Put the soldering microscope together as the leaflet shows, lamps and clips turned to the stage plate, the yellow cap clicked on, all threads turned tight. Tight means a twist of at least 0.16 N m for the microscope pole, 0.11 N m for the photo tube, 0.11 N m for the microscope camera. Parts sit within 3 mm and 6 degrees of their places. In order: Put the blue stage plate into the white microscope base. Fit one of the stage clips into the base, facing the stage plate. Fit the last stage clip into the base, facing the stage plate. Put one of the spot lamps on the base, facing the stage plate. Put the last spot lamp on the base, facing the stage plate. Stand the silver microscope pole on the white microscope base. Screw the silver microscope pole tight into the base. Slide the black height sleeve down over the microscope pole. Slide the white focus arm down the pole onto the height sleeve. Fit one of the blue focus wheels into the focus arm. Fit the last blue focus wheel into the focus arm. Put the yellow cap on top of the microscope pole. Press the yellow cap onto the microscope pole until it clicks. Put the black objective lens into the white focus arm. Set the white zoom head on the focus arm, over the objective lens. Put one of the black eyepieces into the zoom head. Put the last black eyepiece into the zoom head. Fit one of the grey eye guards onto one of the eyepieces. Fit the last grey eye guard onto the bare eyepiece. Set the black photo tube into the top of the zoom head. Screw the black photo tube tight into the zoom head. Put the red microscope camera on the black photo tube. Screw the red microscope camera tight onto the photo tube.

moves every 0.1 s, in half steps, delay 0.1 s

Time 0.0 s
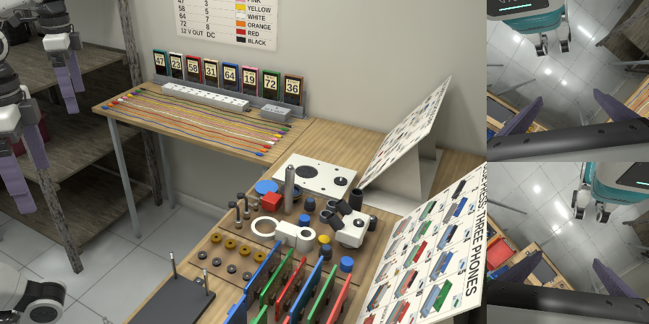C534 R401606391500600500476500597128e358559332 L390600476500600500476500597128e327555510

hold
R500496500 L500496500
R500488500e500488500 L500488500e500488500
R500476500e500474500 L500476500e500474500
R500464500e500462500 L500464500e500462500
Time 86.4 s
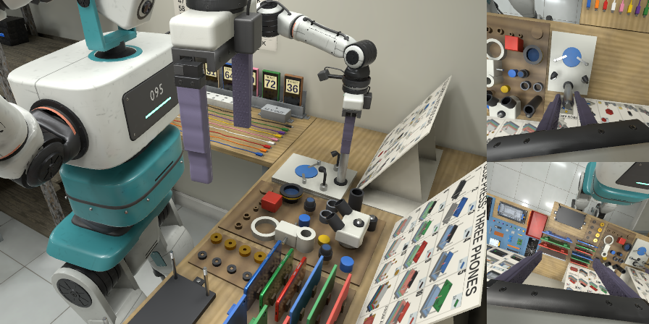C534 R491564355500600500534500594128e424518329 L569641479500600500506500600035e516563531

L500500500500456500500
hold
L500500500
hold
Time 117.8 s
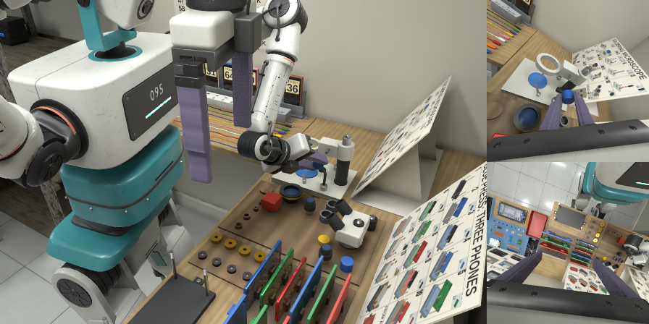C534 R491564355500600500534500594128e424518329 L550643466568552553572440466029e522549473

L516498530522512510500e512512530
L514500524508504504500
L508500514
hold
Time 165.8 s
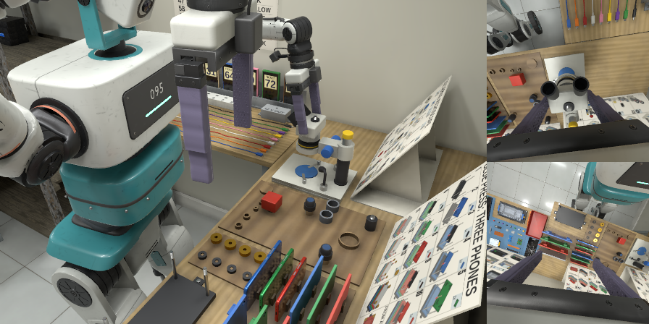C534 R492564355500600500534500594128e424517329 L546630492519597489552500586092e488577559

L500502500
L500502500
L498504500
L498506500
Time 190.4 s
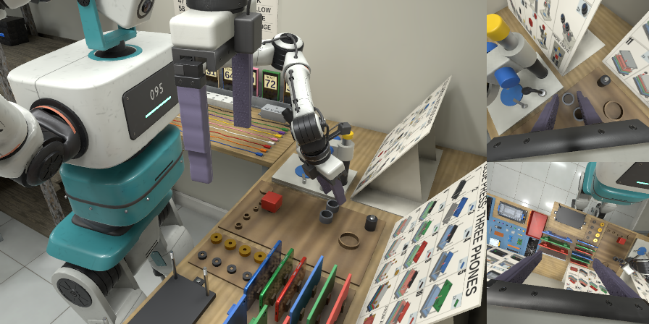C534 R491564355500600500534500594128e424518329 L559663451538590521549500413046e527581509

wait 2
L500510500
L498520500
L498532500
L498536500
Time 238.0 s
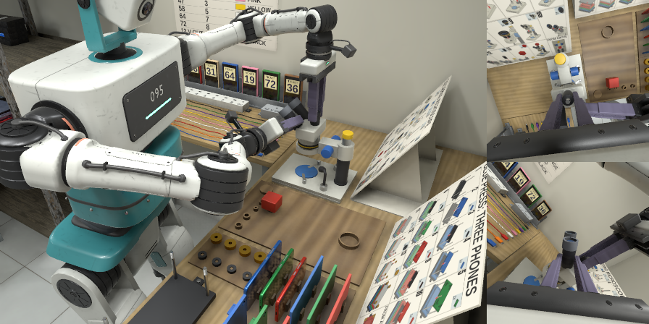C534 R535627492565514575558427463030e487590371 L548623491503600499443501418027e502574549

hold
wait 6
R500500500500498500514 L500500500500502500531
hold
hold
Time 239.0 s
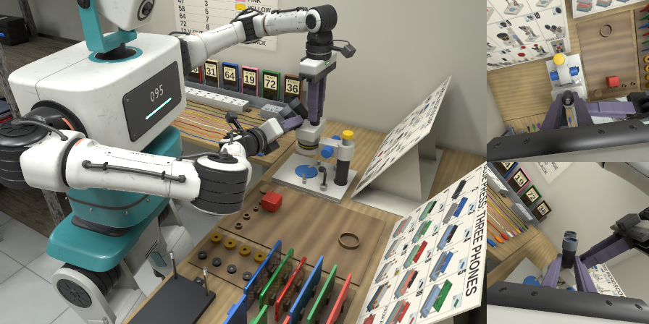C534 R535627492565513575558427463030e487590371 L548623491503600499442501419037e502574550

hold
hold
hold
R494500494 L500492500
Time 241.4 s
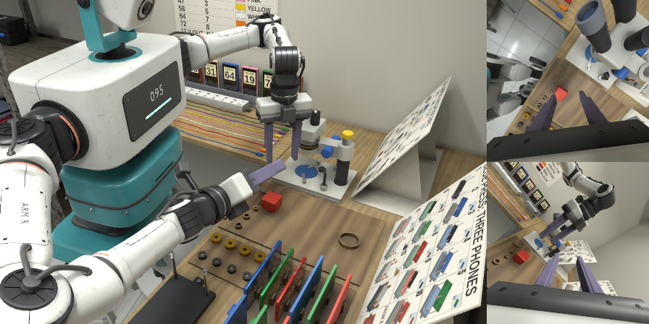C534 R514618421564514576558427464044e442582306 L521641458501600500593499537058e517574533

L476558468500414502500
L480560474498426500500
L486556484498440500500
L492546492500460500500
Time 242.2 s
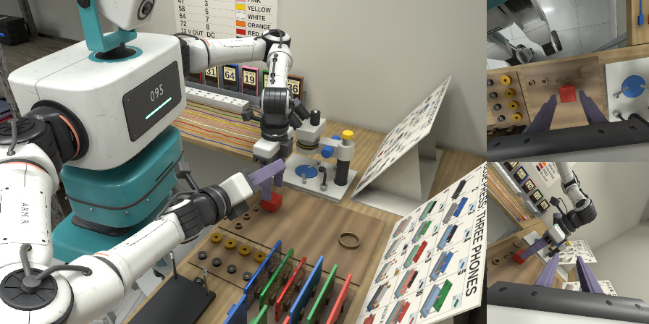C534 R514618421564513575558427464044e442582306 L516659452500600500553500585058e520583527

hold
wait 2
L500512500
L500524500
L500538500
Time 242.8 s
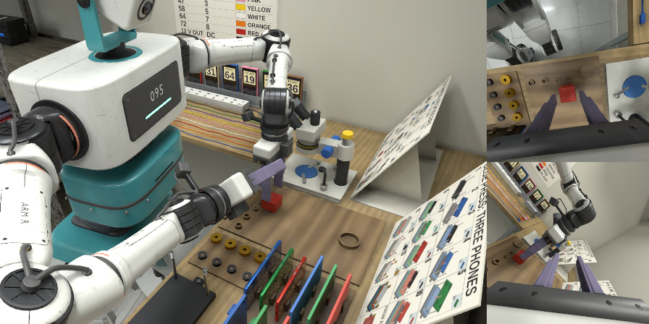C534 R514618421564513575558427464044e442582306 L516661452500600500553500585058e520584527

L500544500
L500538500
L500526500
L500514500
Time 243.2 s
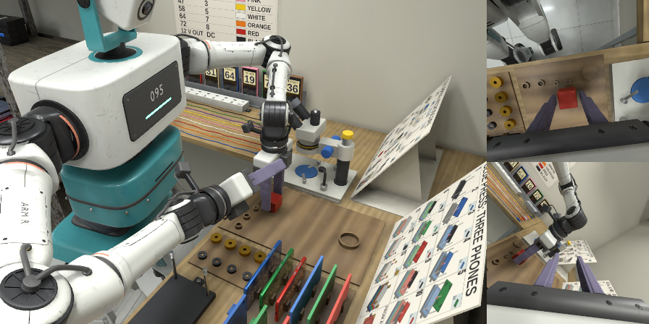C534 R514618421564513575558427464044e442582306 L516669452500600500553500585058e520588526

hold
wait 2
L500500500500500500472
hold
hold
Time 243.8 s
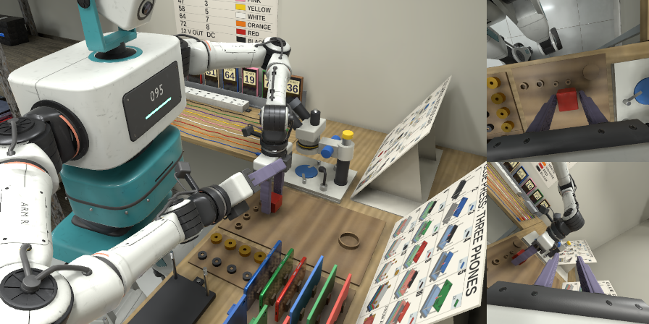C534 R514618421564513575558427464044e442582306 L516670452500600500553500585054e520588526

hold
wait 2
L500492500
L500478500e502482500
L504458506
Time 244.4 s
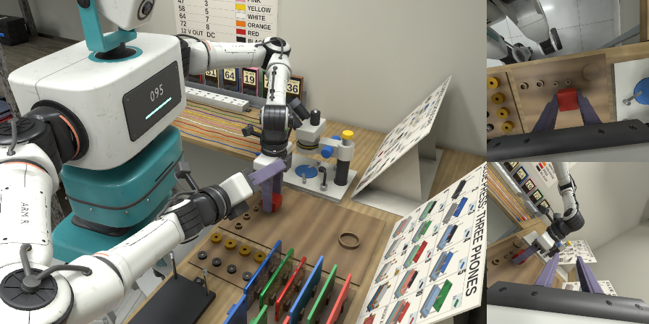C534 R514618421564513575558427464044e442582306 L516669452500600500553500585043e520587526

L510438514
L520422526
L532410538
L539404548500500498500
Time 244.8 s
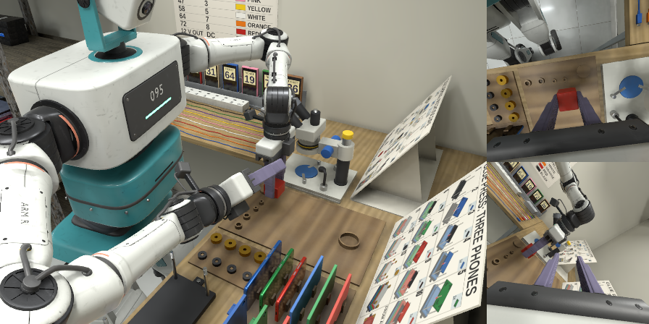C534 R514618421564513576558427464044e442582306 L519655456500600499553500585043e517579533

L541404552
L543408553
L545410555
L547410557502500498500
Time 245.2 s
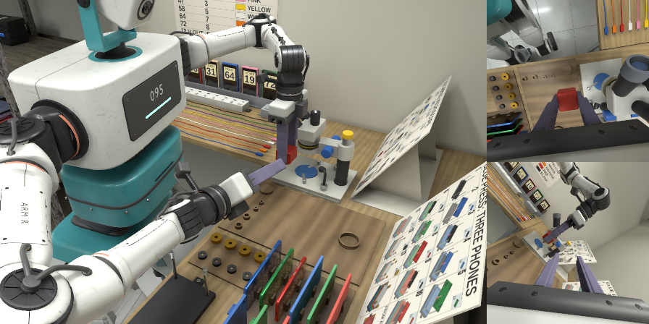C534 R514618421564513576558427464044e442582306 L528634468501600499553500585043e510573542

L547410557e476472522
L547416557500500498500
L547422557500500498500
L545434553
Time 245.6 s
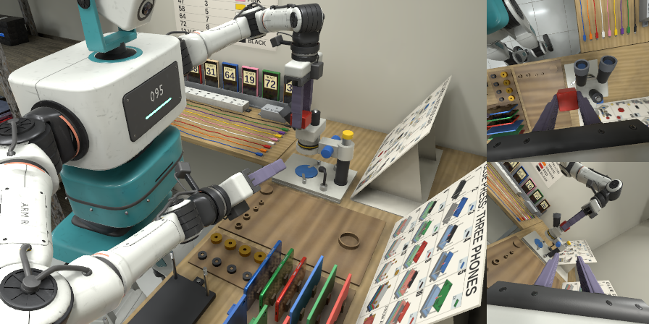C534 R514618421564513576558427463044e442582306 L538615480502600498553500585043e505569546

L539450548502500498500
L530472538
L524498526
L516516516
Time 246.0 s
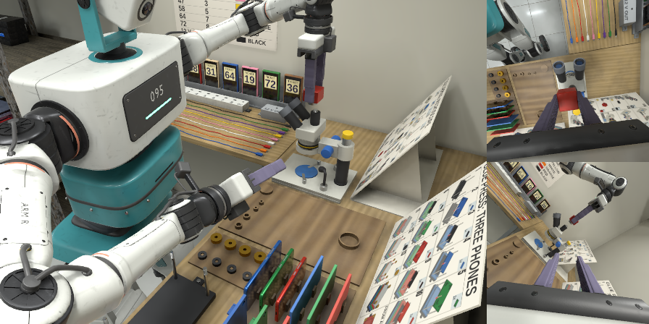C534 R514618421564513575558427464044e442582306 L546606490503600499553500585043e504568547

L506524508
L500520500
R500500500
L500502500
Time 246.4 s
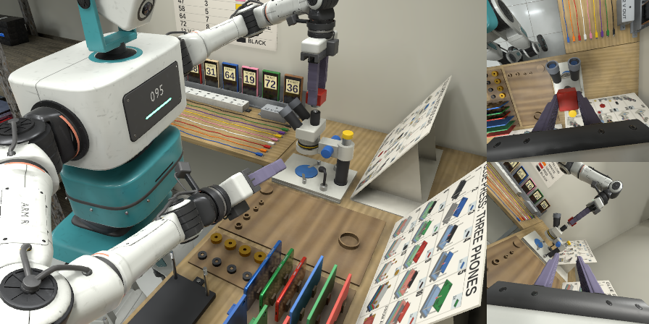C534 R514618421564513575558427464044e442582306 L547610491503600499553499585043e503569548

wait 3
L500500500
L502504500
L502508500
hold
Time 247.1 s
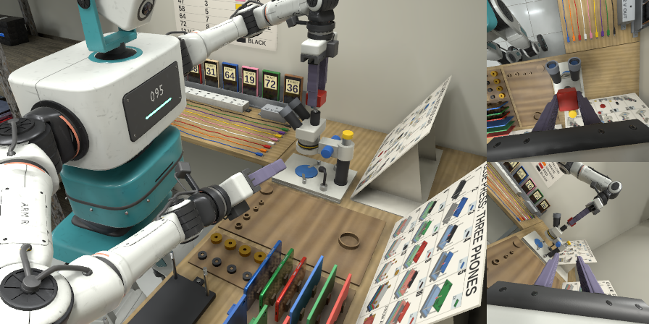C534 R514618421564513575558427464044e442582306 L548611491503600499553499585043e503570548

L500504500
L500506500
L500506500
L500504500
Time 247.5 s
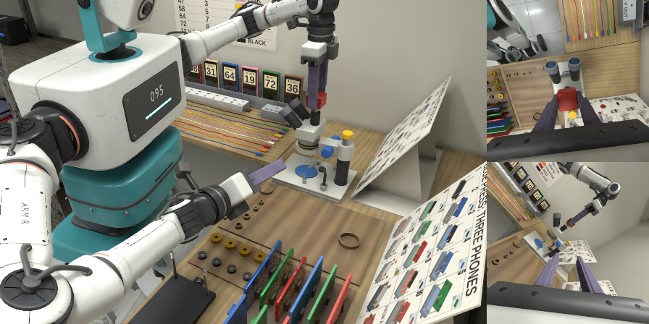C534 R514618421564513575558427464044e442582306 L548612491503600499553499585043e503570548

L500504500
hold
hold
R508506512498498500500 L500500500502546498500
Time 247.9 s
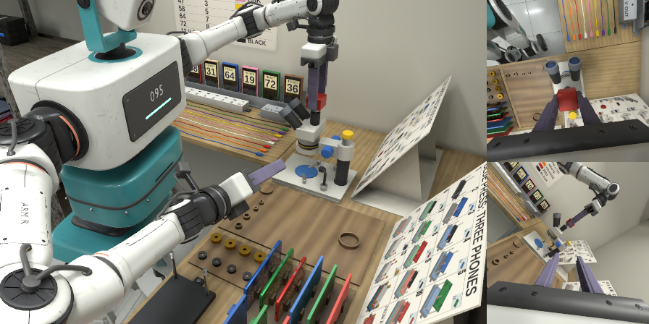C534 R514618421564513575558427464044e442582306 L548613491503600499553499585043e503570548

R516512528 L500500500502592498500
R529520548498494500500 L500500500504610500500e498498502
R535526568496492500500 L500500500504610498500
R537526588498490500500 L500500500504610498500
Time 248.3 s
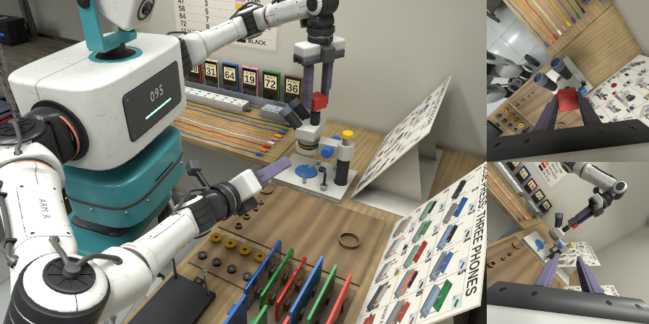C534 R520622431561515578559426467044e455583313 L548613491503600499597497526043e503570548

R535522604498490500500 L500500500504612498500
R531518614500490500500 L500500500504612498500
R523512618500490500500 L500500500504610498500e498500502
R513506614502492500500 L500500500504610498500
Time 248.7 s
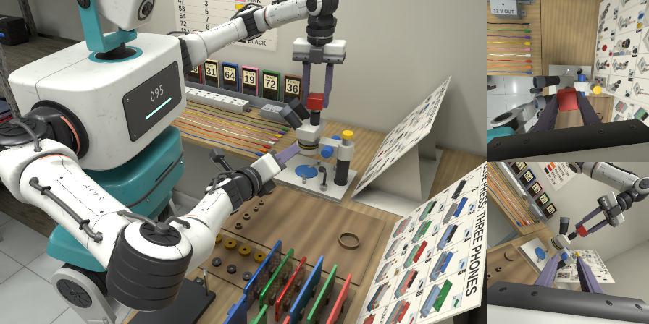C534 R526626455554515583562426473044e473587332 L548613491503600499584497446043e503571548

R507502606502494500500 L502500500504612498500
R503498590502496500500 L502500500504612498500
R501496570502496500500 L502500500502610498500e498500502
R497496548502496502500 L500500500502610498500
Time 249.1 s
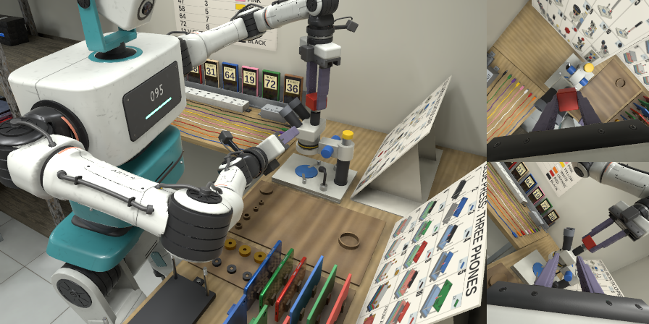C534 R527626475551513585563427474044e482589349 L548613491503600499517499401043e503571548

R496498532502498502500 L500500498504612498500
R498498516 L500500498504612498500
L502500498502604498500e498496500
L502500500502564498500
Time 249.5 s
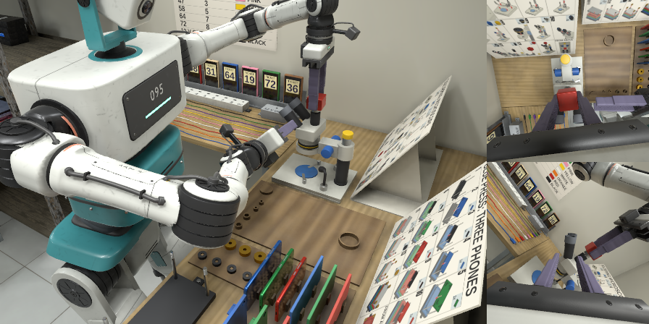C534 R527625479550513586564427474044e484589352 L548613491503600499440501420043e503571548

L500500500500522498500
hold
hold
L502500498500502500527
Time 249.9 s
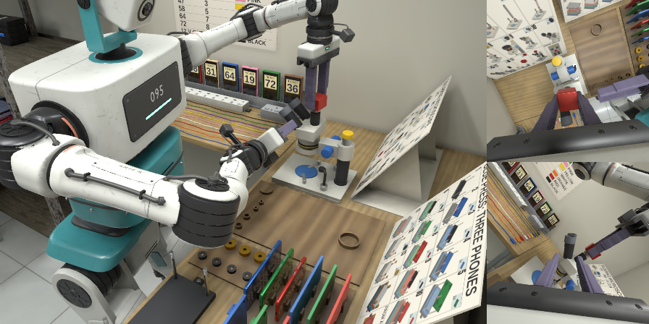C534 R527625479550513586564427474044e484589352 L548613491504600499432502426043e503571548

hold
hold
L500502500
hold
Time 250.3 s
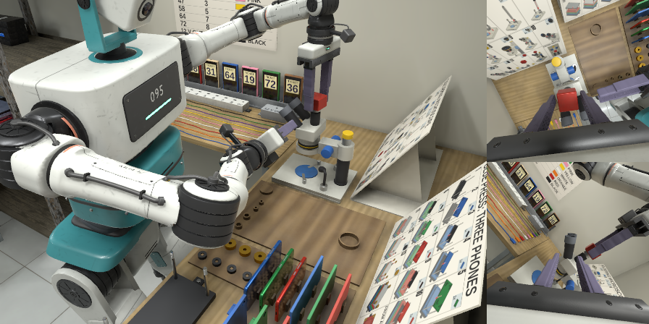C534 R527625479550513586564427474044e484589352 L548613491503600499432502427070e503571548

hold
R502502502 L500500500500492500500
R506502510 L500500500498452500500
R512504520 L500500500496410502500
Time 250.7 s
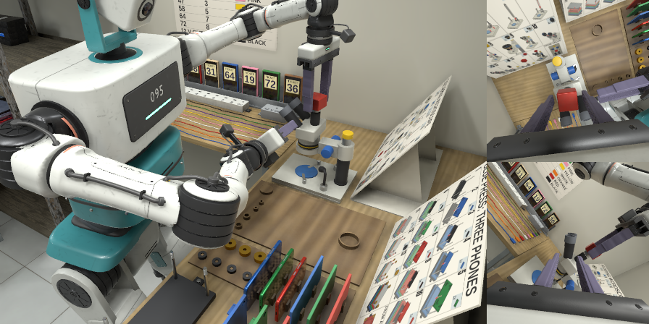C534 R528625480550513586563427474044e484589353 L548613491504600499443501418070e503571548

R518506530 L500500500496390502500
R520506536 L500500500496386502500
R522502538 L500500500496386500500e498492500
R520500536500502500500 L500500500496386500500
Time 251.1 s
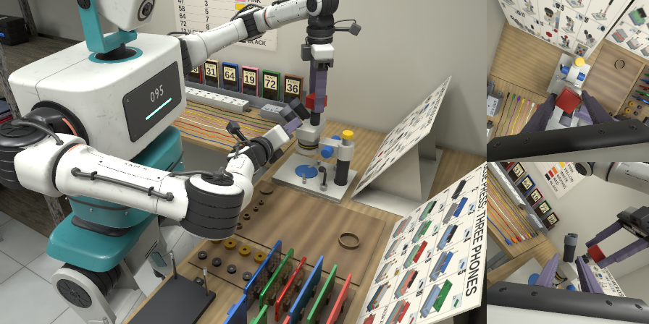C534 R532626487550513586564427474044e486591360 L548613491503600499523498403070e503571548

R516500528 L500498500496386502500
R512500518 L500500500496386502500
R506500508 L500500500496386502500
R502500502 L500500500496384502500
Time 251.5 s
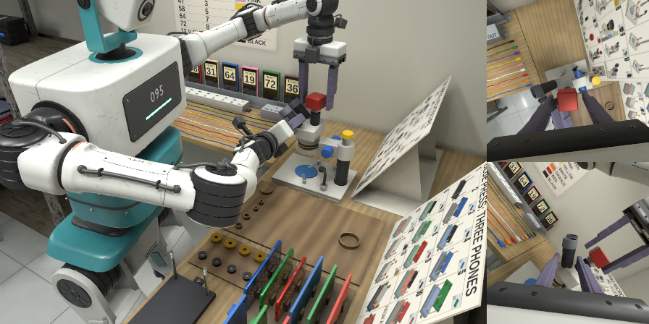C534 R535626492551513585563427473044e487591365 L548613491504600499589496454070e503571548

L500500500496384502500e498496502
L500500500498386502500
L500500500498386502500
L500502500496386500500
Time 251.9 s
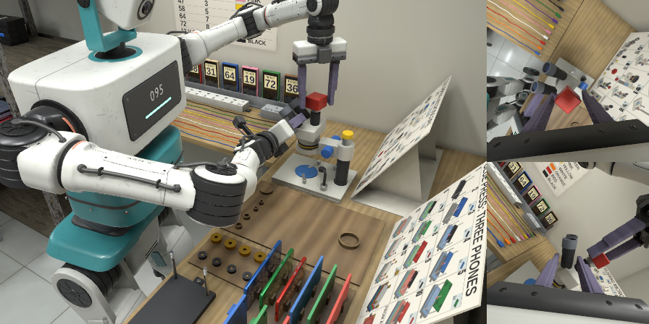C534 R535626492551513585563427473044e487591365 L548613491503600499593497537070e503571548

L500500500496386500500e496492502
L500500502496386502500
L500498500496386502500
L500500500496386500500
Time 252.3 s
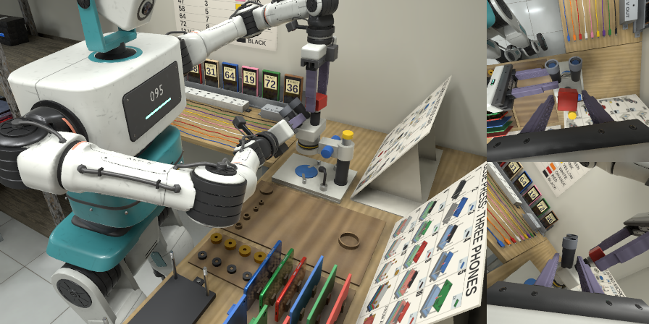C534 R535626492551513585563427473044e487591365 L548613491503600499532500595070e503570548

L500500500496386500500
L500500500496386502500
L500500500496386502500e498496502
L500500500496394500500
